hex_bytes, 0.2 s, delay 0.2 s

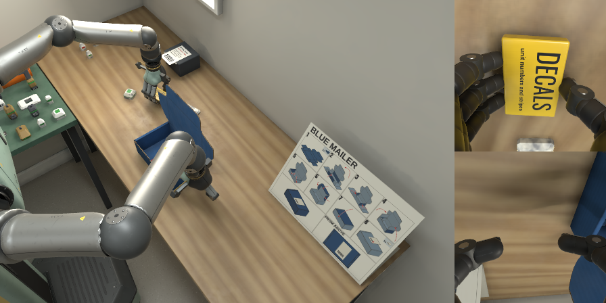R -82 1067 655, 5 98 21, -74 -11 66, 47, tips 0 -33 129, 23 103 129, 0 32 131, -23 103 129. L -285 1176 1178, 0 100 -1, 62 1 79, 50, tips 0 36 145, 23 -32 146, 0 -31 147, -23 -31 147. Base. Camera 1200, 0 80 60, 100 0 0

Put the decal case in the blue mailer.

8048007FD8008008009F68008008008008008008008008008008008007FB7FA60C800800800B84800800800800800800800800800800800800800800800
